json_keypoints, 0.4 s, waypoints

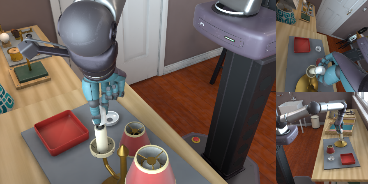R 588 154 228, 9 15 -98, -52 -83 -18, 23, tips 16 27 124, 24 65 126, 7 65 126, -10 42 57, -22 42 51. Base. Camera 731 566 608, -40 -69 -60, -87 50 0
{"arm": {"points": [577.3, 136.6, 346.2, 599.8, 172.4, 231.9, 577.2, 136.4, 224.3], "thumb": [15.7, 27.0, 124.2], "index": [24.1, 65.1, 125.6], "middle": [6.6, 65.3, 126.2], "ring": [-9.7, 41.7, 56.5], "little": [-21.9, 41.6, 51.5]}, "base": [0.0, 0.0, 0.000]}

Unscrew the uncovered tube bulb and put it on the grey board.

{"arm": {"points": [597.7, 136.6, 346.6, 583.8, 168.1, 230.8, 594.9, 142.6, 225.9], "thumb": [15.8, 42.2, 120.2], "index": [22.6, 56.4, 123.3], "middle": [5.9, 55.8, 122.8], "ring": [-10.3, 42.2, 56.0], "little": [-21.3, 40.9, 51.7]}, "base": [-0.1, 0.1, 0.000]}
